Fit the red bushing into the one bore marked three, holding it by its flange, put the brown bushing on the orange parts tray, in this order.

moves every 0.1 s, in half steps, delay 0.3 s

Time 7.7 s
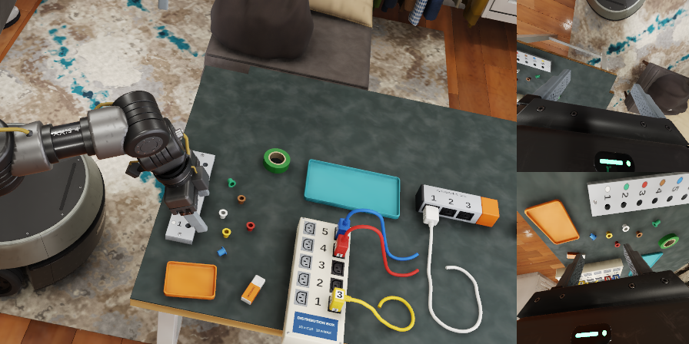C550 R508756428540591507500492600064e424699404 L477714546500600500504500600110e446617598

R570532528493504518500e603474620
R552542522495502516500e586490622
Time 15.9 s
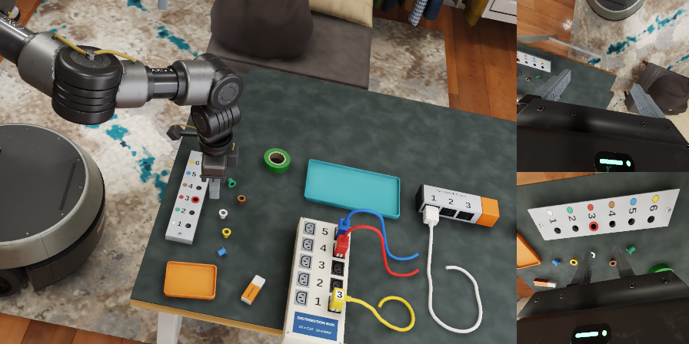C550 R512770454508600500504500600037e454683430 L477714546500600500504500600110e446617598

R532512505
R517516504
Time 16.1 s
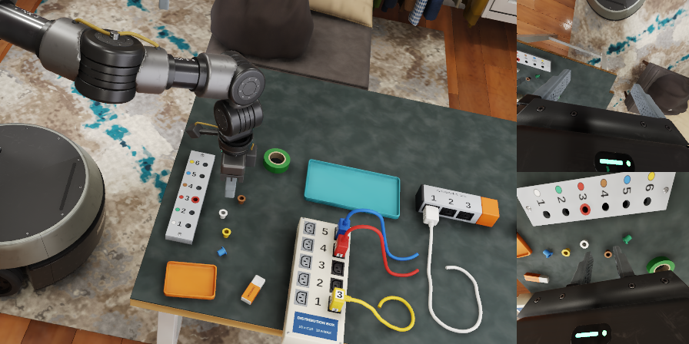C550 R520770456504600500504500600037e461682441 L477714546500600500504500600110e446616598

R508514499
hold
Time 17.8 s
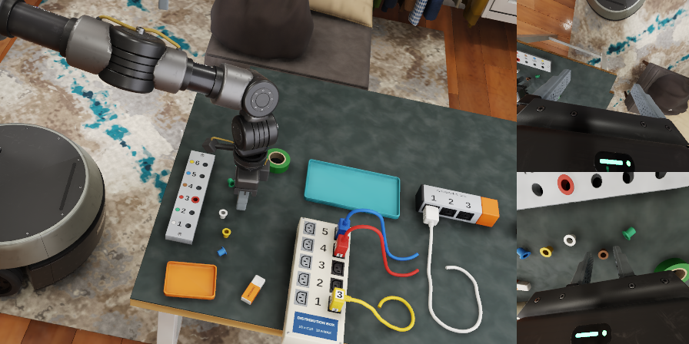C550 R527781457500600500504500600037e468692459 L477714546500600500504500600110e446617598

hold
hold
hold
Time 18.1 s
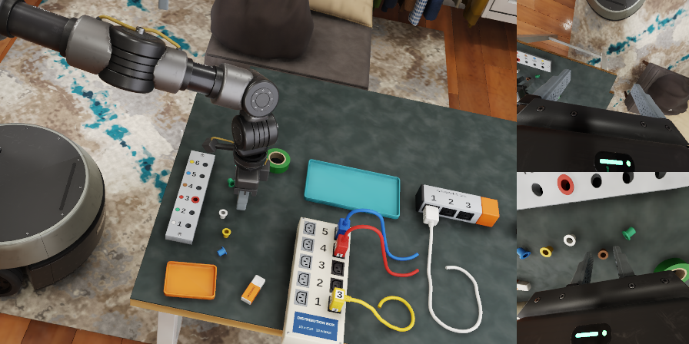C550 R527781457500600500504500600033e468692459 L477714546500600500504500600110e446617598

hold
hold
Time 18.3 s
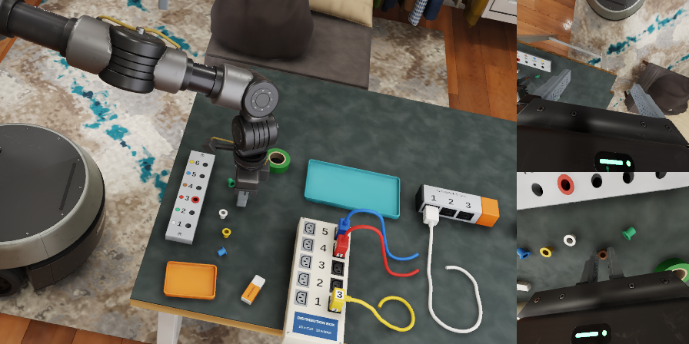C550 R527781457500600500504500600017e468693459 L477714546500600500504500600110e446617598

hold
R500486500
R500470497
R491452480
R479448457
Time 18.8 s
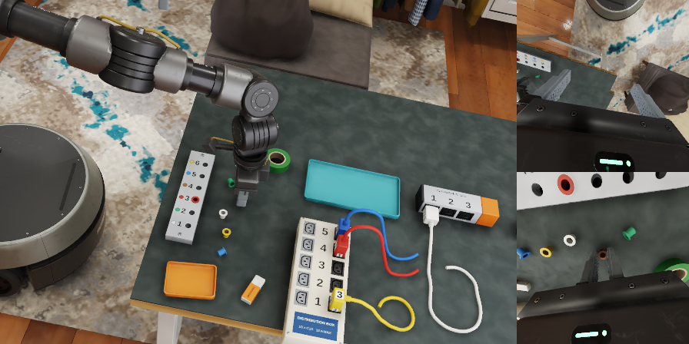C550 R527781457500600500504500600016e468693459 L477714546500600500504500600110e446617598

R466462428
R455488409
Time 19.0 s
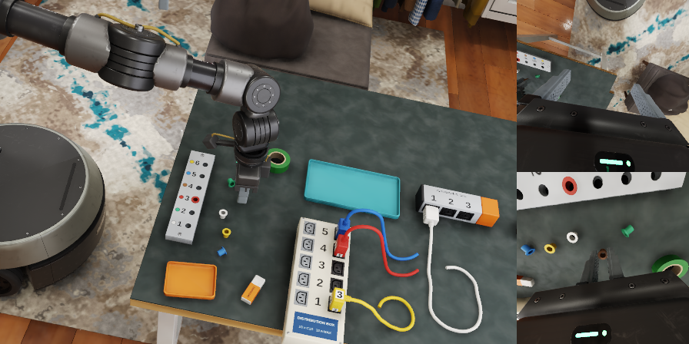C550 R527777456500600500504500600016e468690458 L477714546500600500504500600110e446617598

R450502400
R453502402e457482423
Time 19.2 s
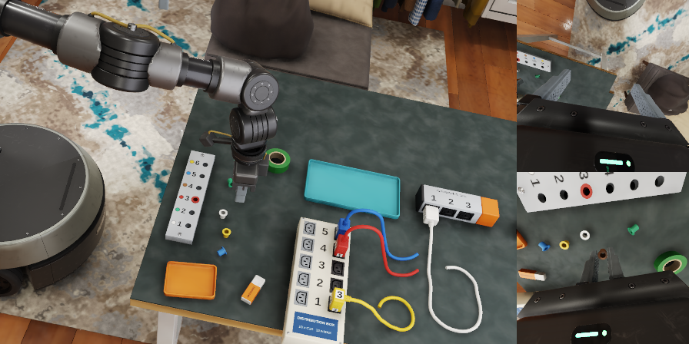C550 R524771451501600500504500600016e466686452 L477714546500600500504500600110e446617598

R456502408
R459502417
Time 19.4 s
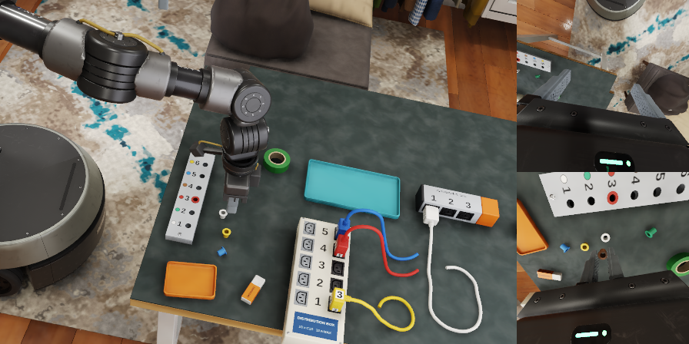C550 R519771441500600500504500600016e462684443 L477714546500600500504500600110e446617598

R462502423
R466500428
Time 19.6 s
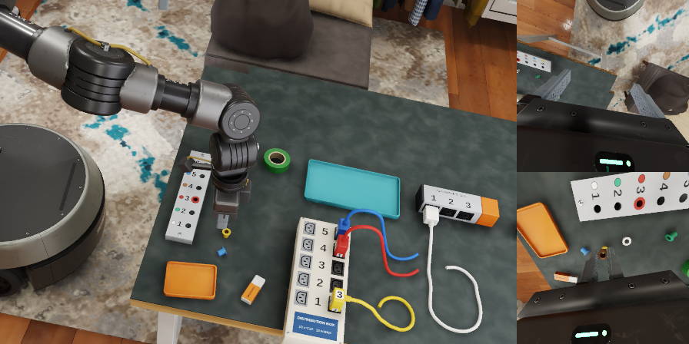C550 R516771433500600500504500600016e457683435 L477714545500600500504500600110e446617598

R469502434
R470504439
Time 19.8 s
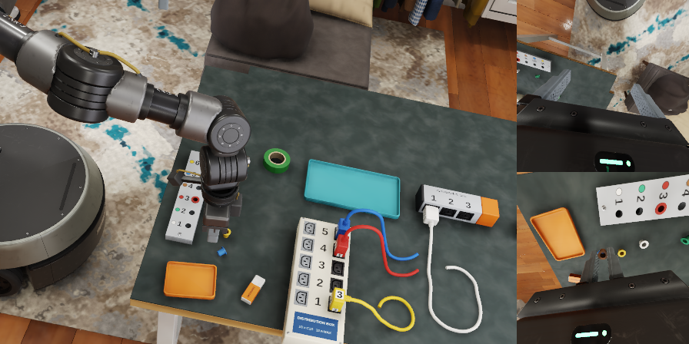C550 R511771423500600500504500600016e453682429 L477714546500600500504500600110e446617598

R475512449
R480522461
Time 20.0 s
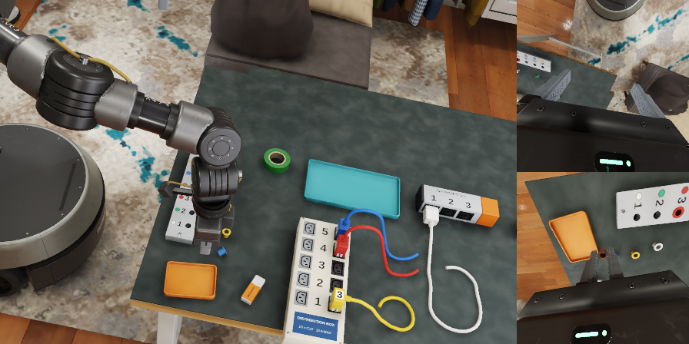C550 R507771415500600500504500600016e450682425 L477714546500600500504500600110e446617598

R489532476
R494536488
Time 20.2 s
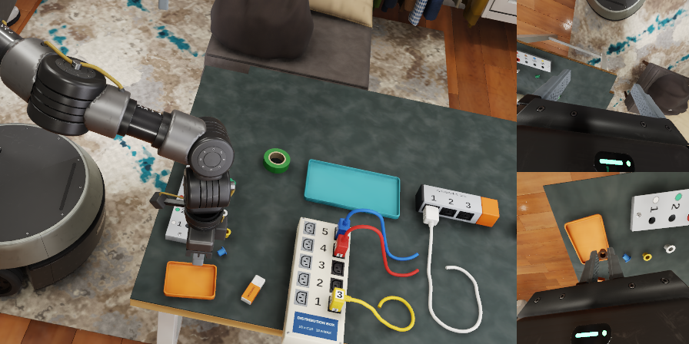C550 R505771411500600500504500600016e448682422 L477714546500600500504500600110e446617598

R498534496
R500526500
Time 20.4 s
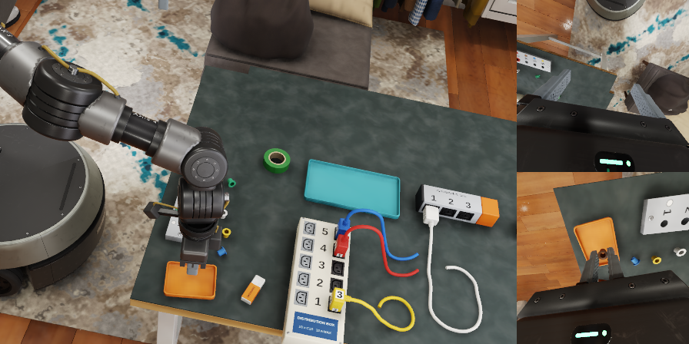C550 R502773406500600500504500600016e446683421 L477714546500600500504500600110e446617598

R502518501
R502512501
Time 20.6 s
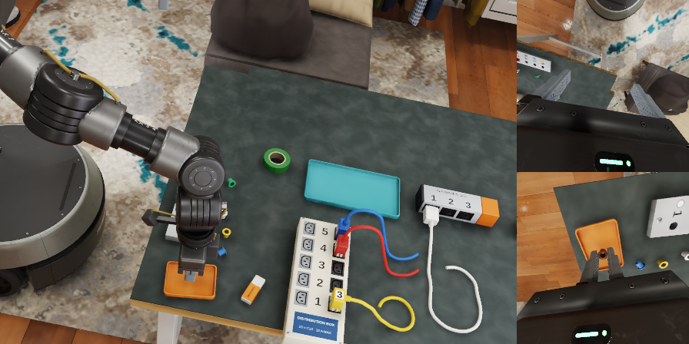C550 R502777405500600500504500600016e446686421 L477714546500600500504500600110e446617598

R500508500
hold
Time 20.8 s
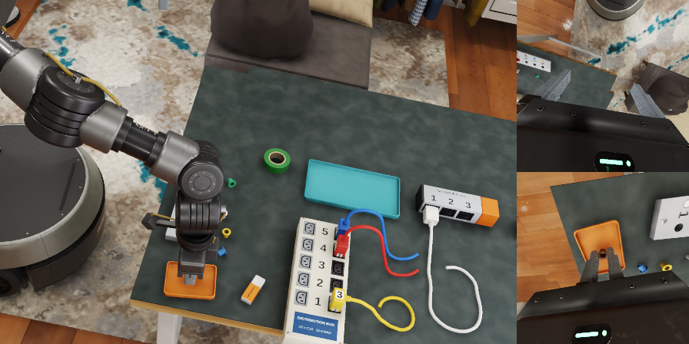C550 R502779405500600500504500600016e447688421 L477714546500600500504500600110e446617598

hold
R500504500500500500521
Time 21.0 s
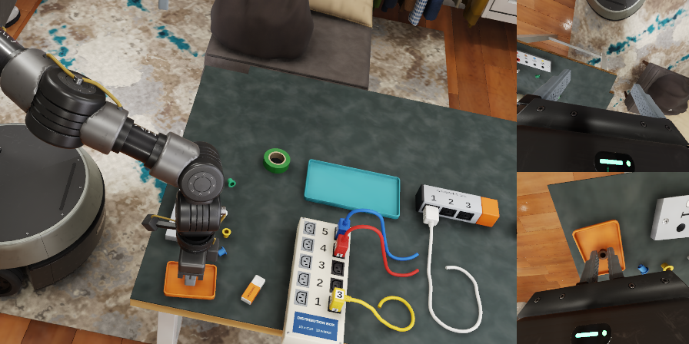C550 R502780405500600500504500600016e447688421 L477714546500600500504500600110e446617598

hold
hold
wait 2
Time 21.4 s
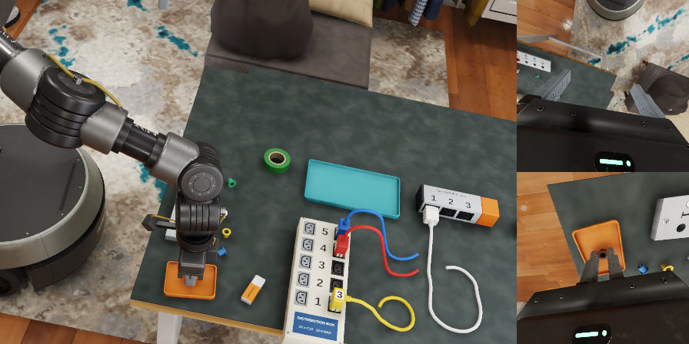C550 R502780405500600500504500600016e447689421 L477714546500600500504500600110e446617598

hold
R500496500
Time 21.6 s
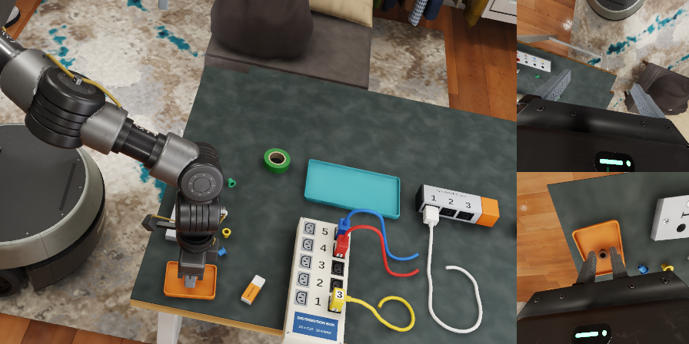C550 R502780405500600500504500600025e447689421 L477714546500600500504500600110e446617598

R500484500
R500464500e494466492
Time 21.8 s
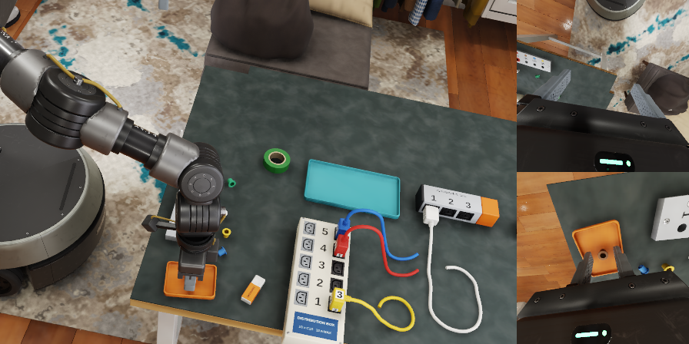C550 R502781405500600500504500600037e447689421 L477714546500600500504500600110e446617598

R500442500e492448491
R500424500500500500522e491444492
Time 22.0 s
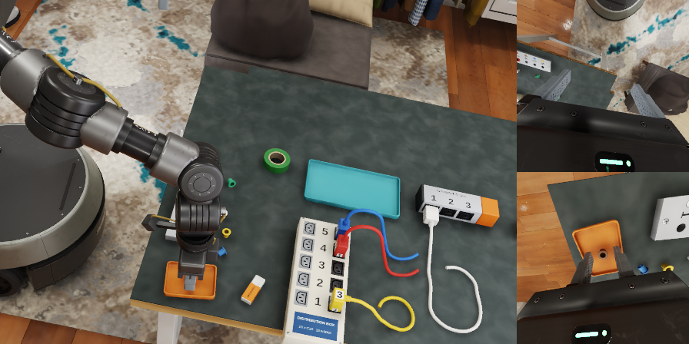C550 R502780405500600500504500600037e447688421 L477714546500600500504500600110e446617598

R499418502e491446495
R499432502
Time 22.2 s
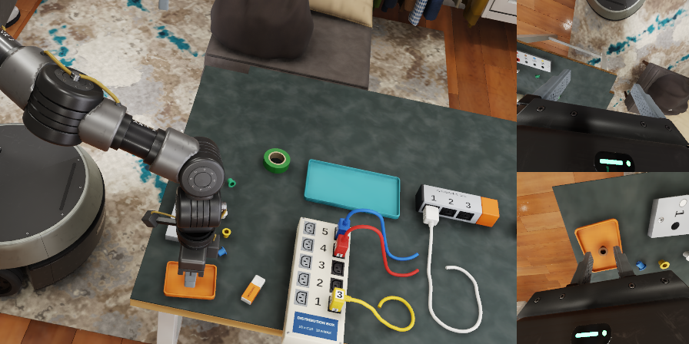C550 R502777405500600500504500600037e446686421 L477714546500600500504500600110e446617598

R500452500
R500476500
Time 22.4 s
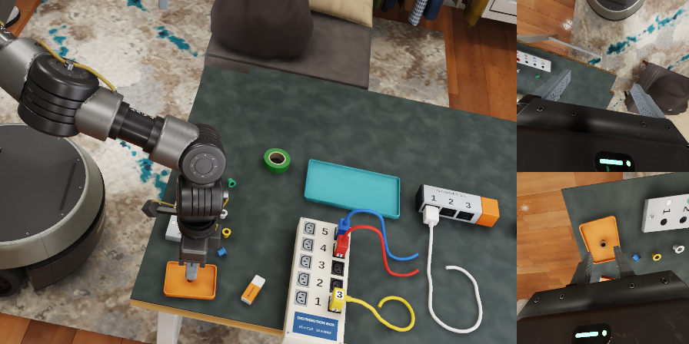C550 R502769405501600500504500600038e445680420 L477714546500600500504500600110e446617598

R500492500
hold
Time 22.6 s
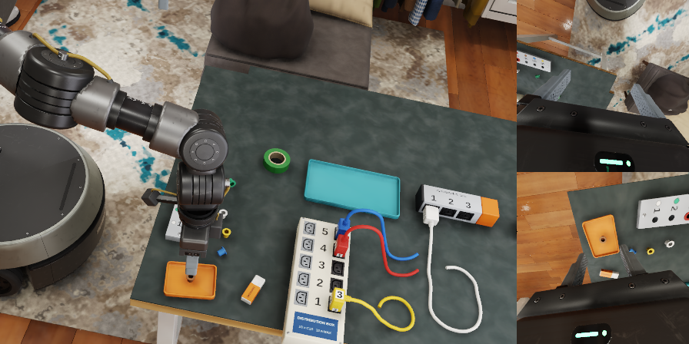C550 R502760405501600500504500600059e444676419 L477714546500600500504500600110e446617598

hold
hold
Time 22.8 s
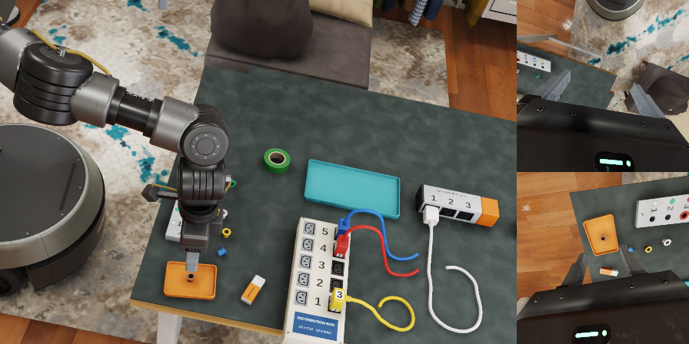C550 R502758405500600500504500600059e444674419 L477714546500600500504500600110e446617598

hold
hold
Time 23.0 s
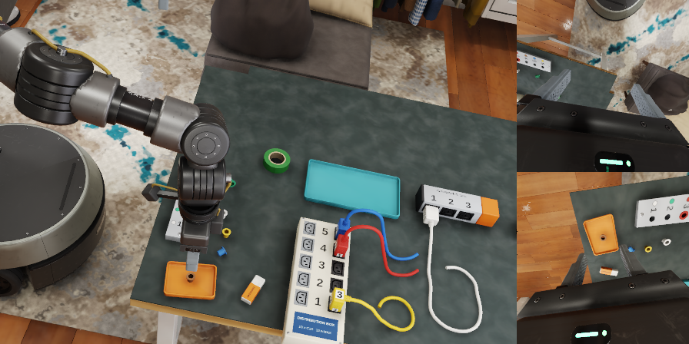C550 R502758405500600500504500600059e444674419 L477714546500600500504500600110e446617598

hold
hold
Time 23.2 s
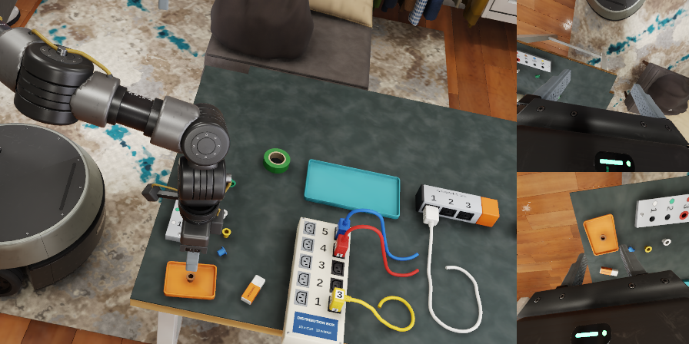C550 R502758405500600500504500600059e444674419 L477714546500600500504500600110e446617598

hold
hold
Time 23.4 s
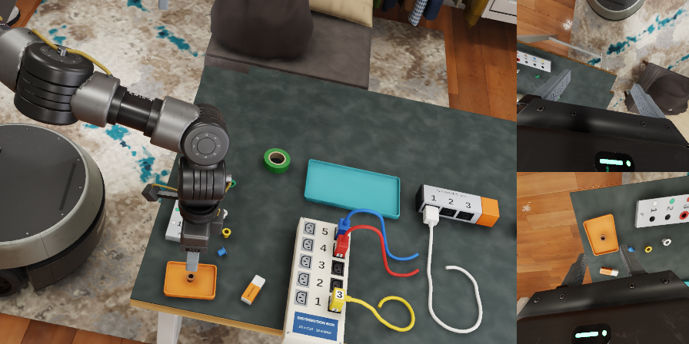C550 R502758405500600500504500600059e444674419 L477714546500600500504500600110e446617598

hold
hold
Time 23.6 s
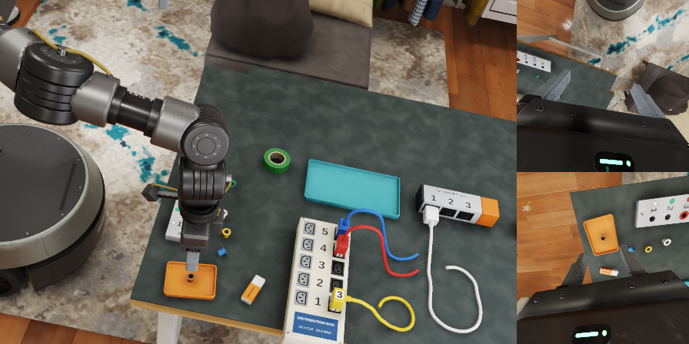C550 R502758405500600500504500600059e444674419 L477714546500600500504500600110e446617598

done
